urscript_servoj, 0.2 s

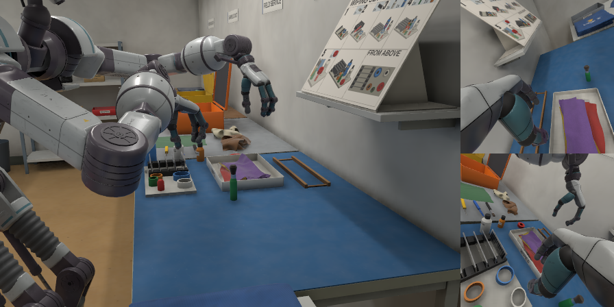R joints 93 20 -77 129 41 -78 50, 489 201 161, 4 10 -99, 61 79 10, 49, tips 21 23 153, 30 93 155, 6 93 154. L joints 83 74 -45 107 90 -65 -10, 695 400 231, 0 0 -100, -79 62 0, 64, tips 21 -16 154, 29 -100 155, 6 -100 154. Torso joints 419. Base. Camera 847 -1097 455, -16 96 -25, 99 16 -2
servoj([1.6186, 0.3574, -1.3415, 2.2600, 0.7174, -1.3642, 0.8765]) # right
rq_move(149) # right
set_thumb([0.021, 0.023, 0.153]) # right
set_index([0.030, 0.093, 0.155]) # right
set_middle([0.006, 0.093, 0.154]) # right
servoj([1.4410, 1.2855, -0.7898, 1.8597, 1.5728, -1.1418, -0.1827]) # left
rq_move(118) # left
set_thumb([0.021, -0.016, 0.154]) # left
set_index([0.029, -0.100, 0.155]) # left
set_middle([0.006, -0.100, 0.154]) # left
set_torso([0.419])
set_base([0.000, 0.000, 0.0000])

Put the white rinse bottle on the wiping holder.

servoj([1.6571, 0.4213, -1.3221, 2.1970, 0.8619, -1.2497, 0.6990]) # right
set_index([0.030, 0.092, 0.155]) # right
servoj([1.4412, 1.2849, -0.7904, 1.8593, 1.5720, -1.1430, -0.1826]) # left
rq_move(117) # left
set_base([0.000, 0.000, -0.0003])
